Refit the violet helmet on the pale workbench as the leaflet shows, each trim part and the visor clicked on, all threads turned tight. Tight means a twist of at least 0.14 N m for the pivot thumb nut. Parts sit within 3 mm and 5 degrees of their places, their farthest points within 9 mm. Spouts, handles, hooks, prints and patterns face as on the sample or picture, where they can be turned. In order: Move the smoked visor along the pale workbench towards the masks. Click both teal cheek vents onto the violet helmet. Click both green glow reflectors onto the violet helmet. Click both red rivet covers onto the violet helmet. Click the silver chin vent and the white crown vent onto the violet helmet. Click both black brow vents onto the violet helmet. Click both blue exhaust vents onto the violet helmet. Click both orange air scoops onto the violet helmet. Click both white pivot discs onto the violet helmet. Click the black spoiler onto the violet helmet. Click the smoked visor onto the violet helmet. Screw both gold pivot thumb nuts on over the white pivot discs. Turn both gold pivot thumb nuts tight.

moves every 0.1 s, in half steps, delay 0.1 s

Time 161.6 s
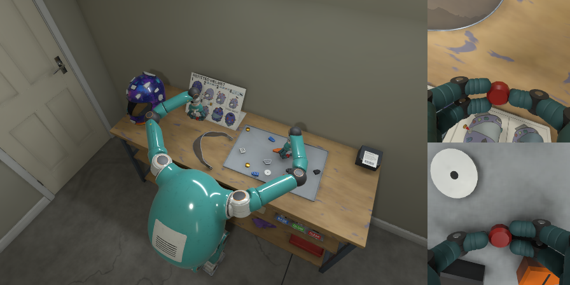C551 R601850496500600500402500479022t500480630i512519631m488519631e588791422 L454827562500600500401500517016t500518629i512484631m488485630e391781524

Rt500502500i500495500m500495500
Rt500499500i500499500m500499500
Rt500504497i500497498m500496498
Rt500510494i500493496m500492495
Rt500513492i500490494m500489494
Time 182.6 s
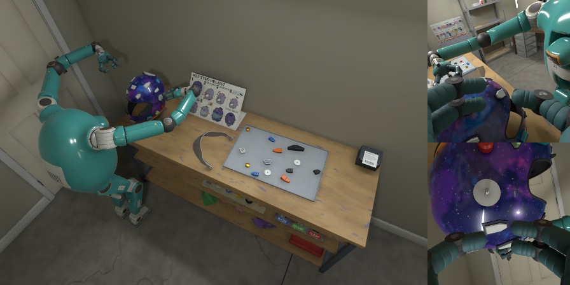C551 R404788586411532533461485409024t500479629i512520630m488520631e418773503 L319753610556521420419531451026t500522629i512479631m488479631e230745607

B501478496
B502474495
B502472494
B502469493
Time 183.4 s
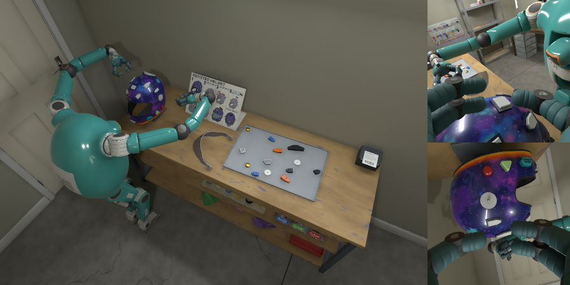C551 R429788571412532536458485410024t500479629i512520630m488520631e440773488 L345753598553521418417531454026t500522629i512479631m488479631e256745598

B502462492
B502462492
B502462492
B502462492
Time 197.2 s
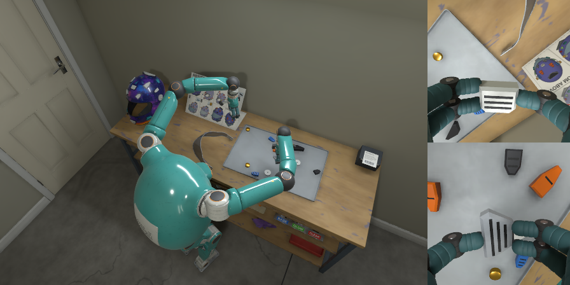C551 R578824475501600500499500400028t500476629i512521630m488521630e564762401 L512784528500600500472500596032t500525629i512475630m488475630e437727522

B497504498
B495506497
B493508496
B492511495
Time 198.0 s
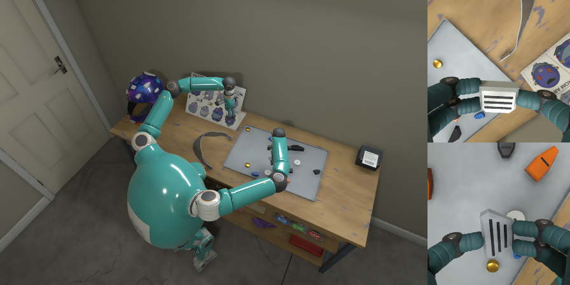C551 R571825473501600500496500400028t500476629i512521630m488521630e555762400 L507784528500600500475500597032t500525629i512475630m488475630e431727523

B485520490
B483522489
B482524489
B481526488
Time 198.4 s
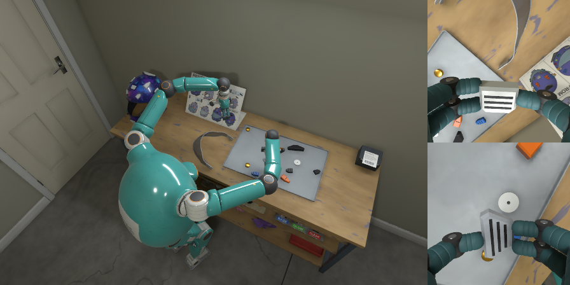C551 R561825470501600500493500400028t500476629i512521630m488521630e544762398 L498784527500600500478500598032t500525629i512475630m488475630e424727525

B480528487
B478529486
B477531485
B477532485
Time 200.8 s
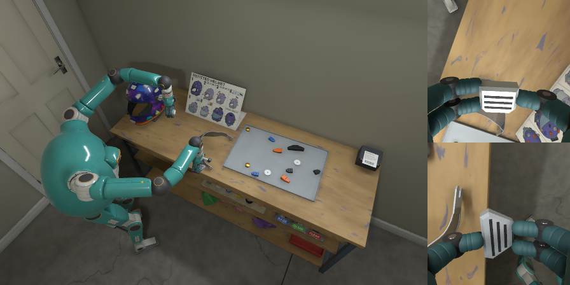C551 R460824462501600500462500408028t500476629i512521630m488521630e422762398 L418784536500600500510500600032t500525629i512475630m488475630e348727557

Rt500513494i500488494 B473536483
B474536483
B475535484
B476533484
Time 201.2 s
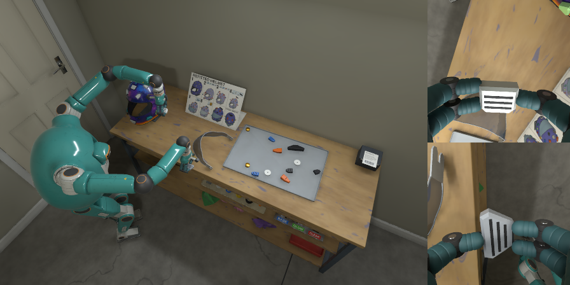C551 R443824464501600500457500410028t500477629i512521630m488521630e402762402 L406784540500600500515500599032t500525629i512475630m488475630e336727564

B476531485
B477530486
B479529487
B480527487
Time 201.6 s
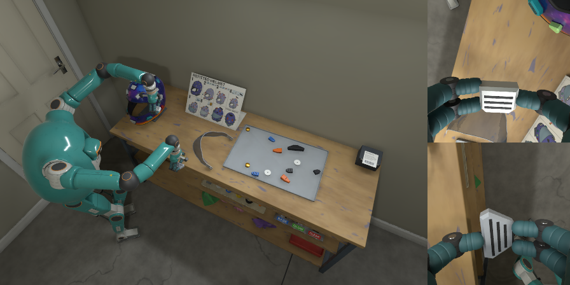C551 R429824466501600500453500412028t500477629i512521630m488521630e385762407 L395784543500600500519500598032t500525629i512475630m488475630e326727571

B481525488
B483524489
B484522489
B485520490
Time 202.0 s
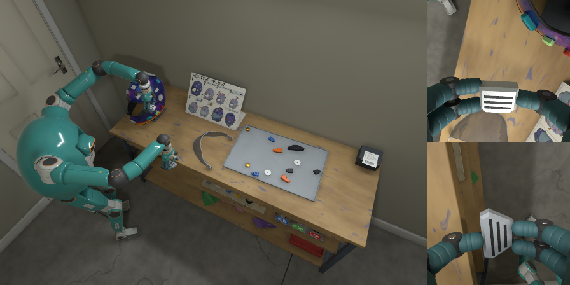C551 R418824468501600500450500413028t500477629i512521630m488521630e371762411 L387784547501600500523500597032t500525629i512475630m488475630e319727578

B486518491
B488516492
B489514493
B491512495
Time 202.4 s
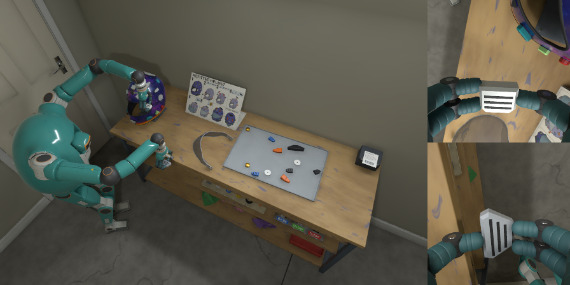C551 R410824470501600499448500415028t500477629i512521630m488521630e361762414 L381784549501600500525500597032t500525629i512475630m488475630e314727582

B493510496
B494508496
B495506497
B497504498
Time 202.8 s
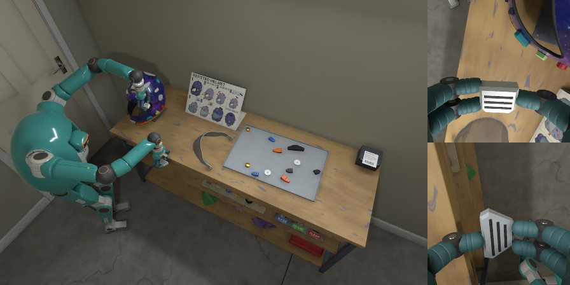C551 R406824471501600499446500416028t500477629i512521630m488521630e356762416 L378784551500600500527500596032t500525629i512475630m488475630e311727585

hold
hold
hold
hold
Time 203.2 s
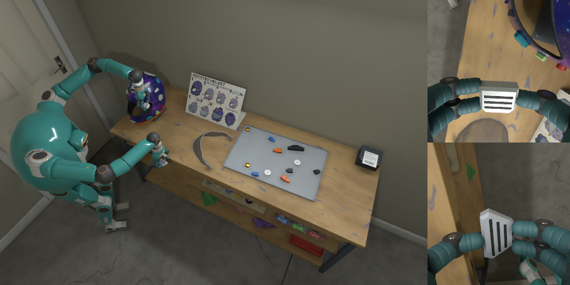C551 R405825471501600499446500416028t500477629i512521630m488521630e354762416 L377784551500600500527500596032t500525629i512475630m488475630e310727585

hold
hold
Re501482502
Re503464503
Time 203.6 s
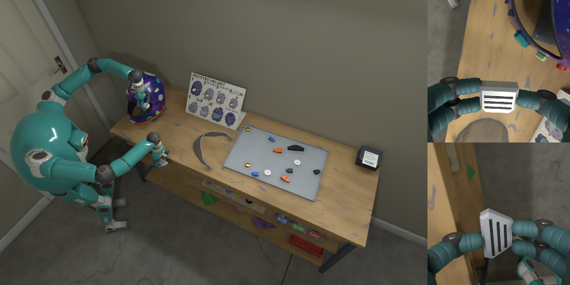C551 R405825471501600499446500416028t500477629i512521630m488521630e354762416 L377784551500600500527500596032t500525629i512475630m488475630e310727585

R500500500e501456504
Re502456508
R500498500e499454511
Re500458513 Lt500487494i500512495m500512495
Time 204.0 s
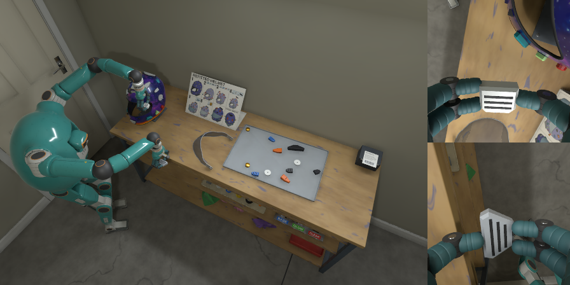C551 R405825471501600499446500416028t500477629i512521630m488521630e355754417 L377784551500600500527500596032t500525629i512475630m488475630e310727585

Re498458515
R497502499e499462517
R500498500e496460520
Re497464524
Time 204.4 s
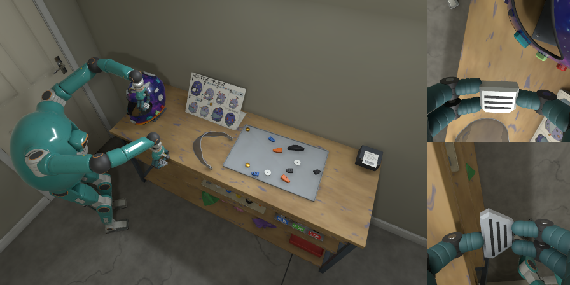C551 R405824471502600500446500416028t500477629i512521630m488521630e354744420 L377784551500600500527500596032t500525629i512476630m488476630e310727585

R500500500e496464527
Re496466527
R500498500500500500500e494466529
Re495472531
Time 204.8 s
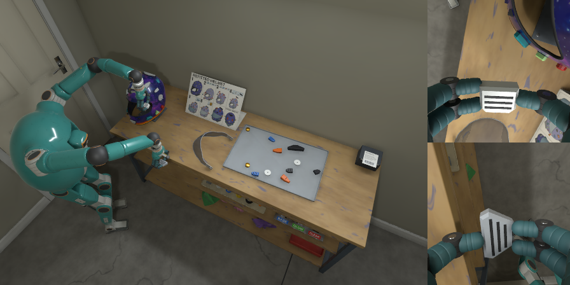C551 R405824471502600500446501416028t500477629i512521630m488521630e353736426 L377784551500600500527500596032t500525629i512476630m488476630e310727585

Re493472532
R503504503504500499500e496482520
R511514509513500494500e501502491
R515522520525500486500e504514461
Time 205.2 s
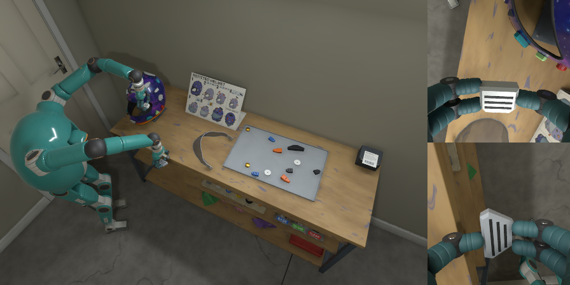C551 R405825472502600501447502416028t500477629i512521630m488521630e352731431 L377784551500600500527500596032t500525629i512476630m488476630e310727585

R511526541539498477500e501514449
R495532563548498472500
R475528581553498469500
R458526587552498471500
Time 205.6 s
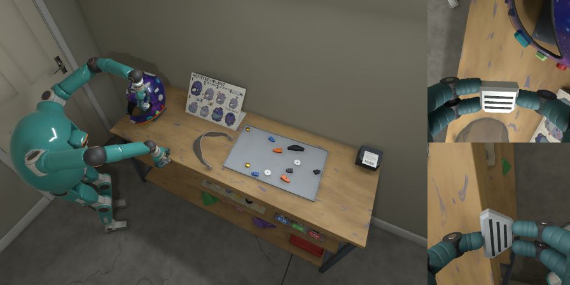C551 R407831483520593531451537421028t500477629i512521630m488521630e352734423 L377783551501600500527500596032t500525629i512476630m488476630e310726585

R449516579545498475500
R445510572538498482500
R441506571536498482500e494482588
R434506575538500480500e500512567
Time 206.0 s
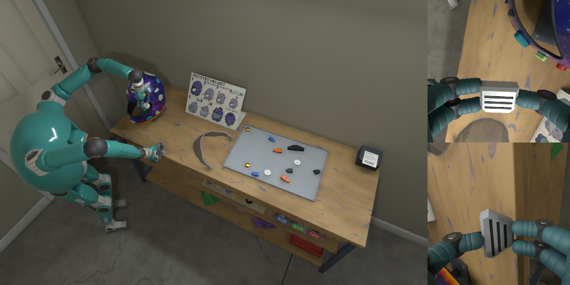C551 R396834501533574559462567437028t500477629i512521630m488521630e351729431 L377784551500600500527500596032t500525629i512476630m488476630e310727585

R426504578537500478500e504530558
R420500580535500478500e502542558
R415500582533500479500
R413496582531500480500e502564547
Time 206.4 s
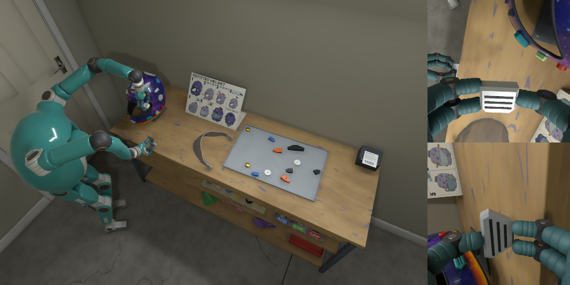C551 R379834519543550575474587457028t500477629i512521630m488521630e352735446 L377784551500600500527500596032t500525629i512476630m488476630e310727585

R410498579530500482500e510588518
R411496576529498485500e514610491
R413494576527498485500e503614501
R412496574525500486500
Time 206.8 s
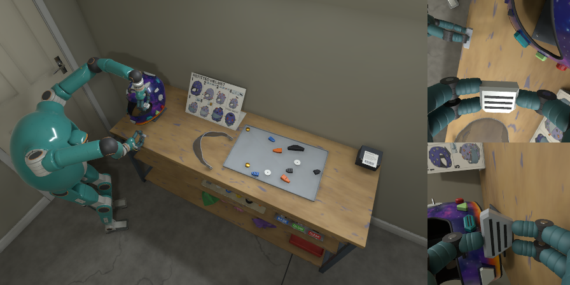C551 R360834536547527584486596477028t500477629i512521630m488521630e353753451 L377784551500600500527500596032t500525629i512476630m488476630e310727585

R415494575525500486500
R422498571521498487500
R437498560516498491500
R459498549511500494500e470532545
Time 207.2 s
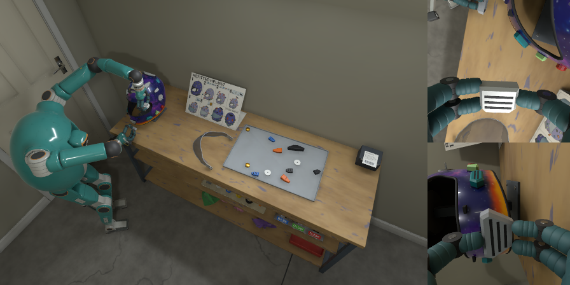C551 R342832552549508587496600493028t500477629i512521630m488521630e348772461 L377784551500600500527500596032t500525629i512476630m488476630e310727585

R477500534507500496500
R490500516
hold
hold
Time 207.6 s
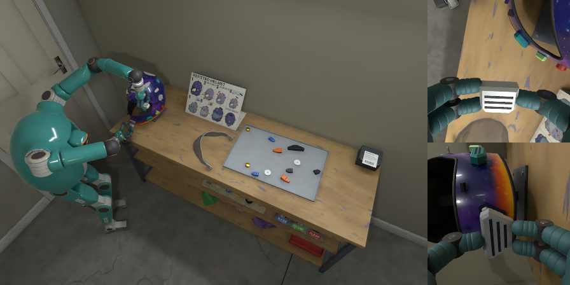C551 R337832558549503587498600497028t500477629i512521630m488521630e343777468 L377784551500600500527500596032t500525629i512476630m488476630e310727585

hold
R501498502498500501500
R500496506496498501500
R504494513496498499500
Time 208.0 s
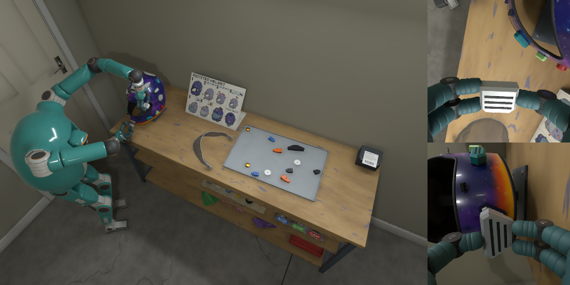C551 R337832558549504587498600496028t500477629i512521630m488521630e343777468 L377784551500600500527500596032t500525629i512476630m488476630e310727585

R509494520496500499500
R509496520
R509498516
R508500512
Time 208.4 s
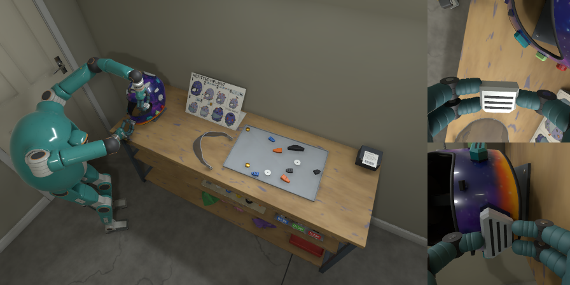C551 R339831562548506587498600494028t500477629i512521630m488521630e343775469 L377784551500600500527500596032t500525629i512476630m488476630e310727585

R505500509
R504500507
R504500505
R502500506
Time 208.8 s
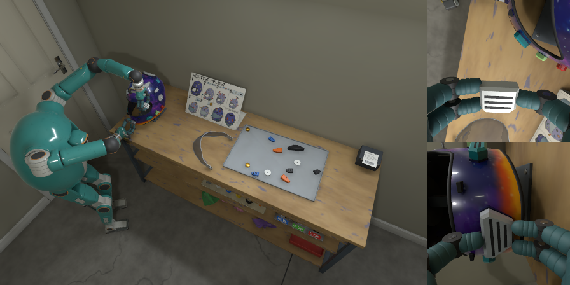C551 R340831564548506587498600494028t500477629i512521630m488521630e343775470 L377784551500600500527500596032t500525629i512476630m488476630e310727585

R502500506
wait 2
R505500509t500518491i500483491m500484492
R509498514t500521489i500481489m500482490
R510498518t500522488i500480489m500480490
R513498521t500522487i500480490
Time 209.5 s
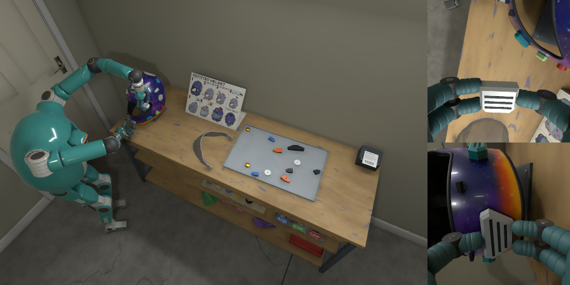C551 R340831564548506587498600494028t500477629i512521630m488521630e343775470 L377784551501600500527500596032t500525629i512476630m488476630e310727585

R514498525
R515500527
R515498529
R515498529500500500500
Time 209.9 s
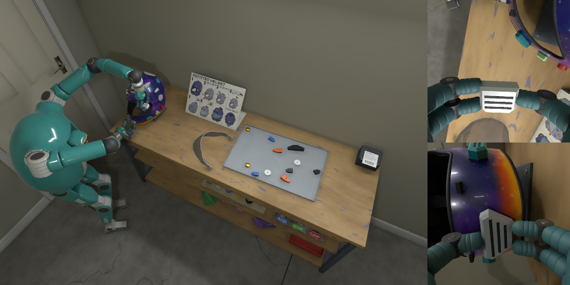C551 R341831564548506587498600494028t500476628i512521629m488521630e342775470 L377783550501600500527499596032t500525629i512476630m488476630e310727585

hold
R515498527
R511498522
R509498514
R505498509
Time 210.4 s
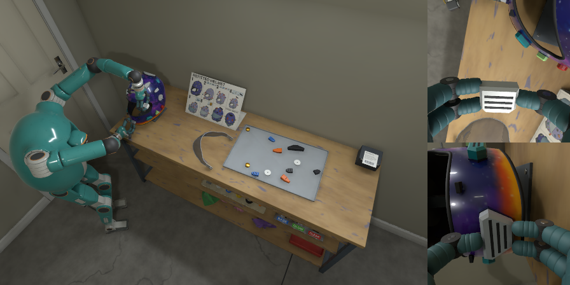C551 R341831565548507587498600494028t500476627i512521629m488521630e343775470 L377783551501600500527499596032t500525629i512476630m488476630e310727585

R501498504
R500500500
R498500501
R497500499
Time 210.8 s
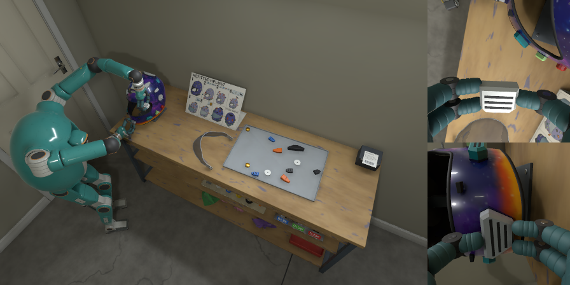C551 R341831564548506587498600494028t500477629i512521630m488521631e343775470 L377784551500600500527500596032t500525629i512476630m488476630e310727585

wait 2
Rt500512494i500489495m500489495
Rt500500499i500499500m500499500
Rt500498500i500502500m500502500
Rt500497500i500503500m500503500
R499500498t500496500i500505500m500505500
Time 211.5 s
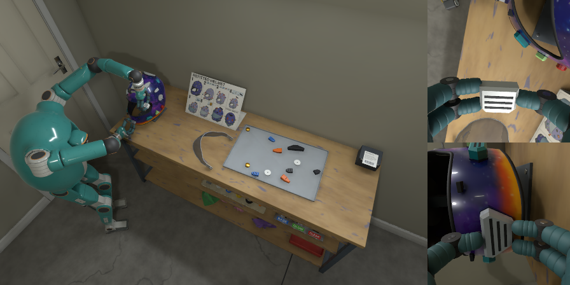C551 R340831564548506587498600494030t500475629i512522631m488522631e343775470 L377784551500600500527500596032t500525629i512476630m488476630e310727585

hold
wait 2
Rt500500501
Rt500501501
R500498487e504490499 L494496502502508499500
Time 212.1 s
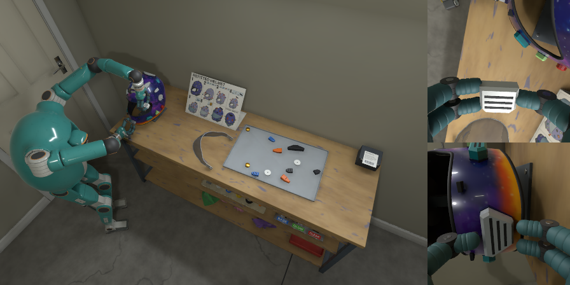C551 R340831564548506587498600494037t500472629i512526631m488526631e343775469 L377784551500600500527500596032t500525629i512476630m488476630e310727585

R502496466499500503500t500501500 L484488503503524497500
R515488443495500506500 L472478505505542494500
R539482423490498509500 L461470508506560492500
R558476412487498512500e544426419 L454466508510572491500
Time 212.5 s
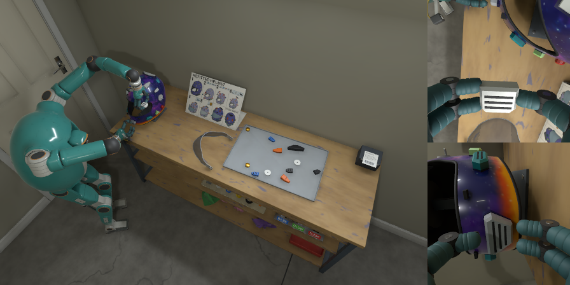C551 R342830557548509587496600492037t500473630i512526631m488526631e346771465 L374781552503600502543497590032t500525629i512476630m488476630e307725588

R572472408486498515500e537412411 L449462510514578491500
R579472410485498517500e527408406 L447460511515582493500
R583470411483500518500e515408401 L447460511517582495500
R584474413481500519500e504422387 L449462510520580496500
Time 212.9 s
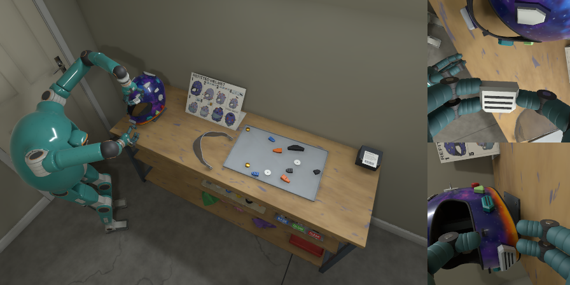C551 R356824537545523586485597482037t500473630i512526631m488526631e354753446 L363773554513599507585486551032t500525629i512476630m488476630e297721597

R584472415481500519500e492432383 L448460508522580497500
R584474415478498522500e482432397 L446462509523580499500
R584478413474498523500e475432415 L447462511525580500500
R583482411470500524500 L447464512527580500500
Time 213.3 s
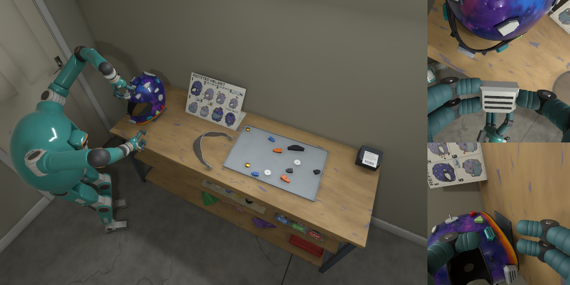C551 R375819518540542581471590467037t500473630i512526631m488526631e353737422 L352764556522597512597479490032t500525629i512476630m488476630e288717603

R578482408464498526500 L449460510528578502500
R565488412458498528500 L451462509528574502500
R546498420455498529500 L454466508528566504500
R525506440458496526500 L463474508524554503500e469492510
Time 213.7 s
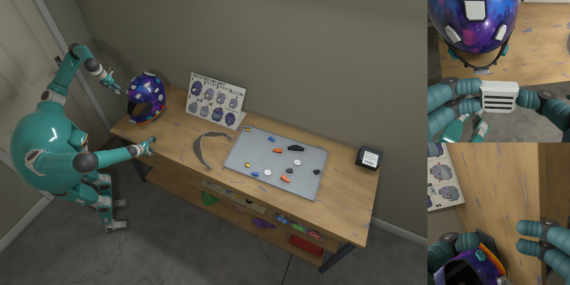C551 R390816500531565570457575449037t500473630i512526631m488526631e347725410 L342757558529594516579486440032t500525629i512476630m488476630e278716608

R508510460466496519500 L473480507520542502500e473490507
R499508477478498511500 L482486504513526502500
hold
L500500500501502502500
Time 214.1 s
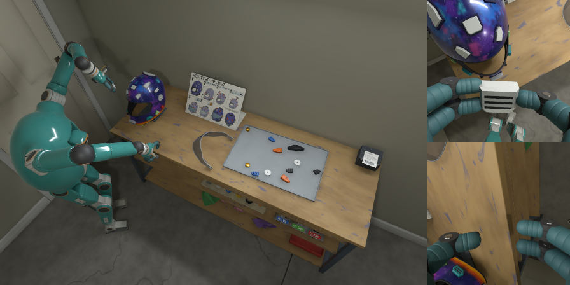C551 R394817487517585550448550431037t500473630i512526631m488526631e346719416 L335751560535591520551499414032t500525629i512476630m488476630e273714609

hold
L500500500
hold
hold
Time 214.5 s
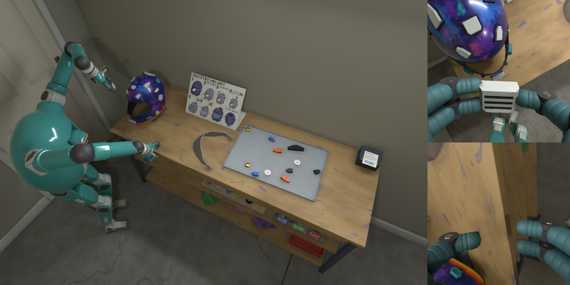C551 R394817487516586548448549430037t500473630i512526631m488526631e346719416 L334751560535592520549501413032t500525629i512476630m488476630e273714609

R499502503
hold
hold
hold
B502499502
